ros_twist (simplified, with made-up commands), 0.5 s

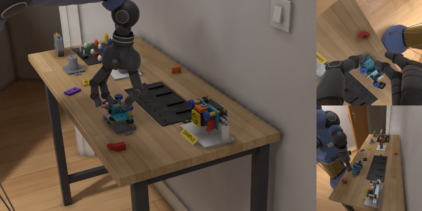R 597 -266 120, -16 2 -99, -88 45 15, 42, tips 0 -26 177, 15 52 178, -15 25 178. Base. Camera 449 -1667 759, 17 89 -42, 98 -21 -5

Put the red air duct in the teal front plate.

twist: {linear: {x: -0.012, y: -0.122, z: -0.056}, angular: {x: -0.21, y: 0.24, z: -0.89}}
gripper: {position: 0.042}
thumb: {thumb_x: 0.000, thumb_y: 0.000, thumb_z: 0.000}
index: {index_x: 0.000, index_y: 0.000, index_z: 0.000}
middle: {middle_x: 0.000, middle_y: 0.000, middle_z: 0.000}
cmd_vel: {linear: {x: 0.000, y: 0.000}, angular: {z: 0.000}}
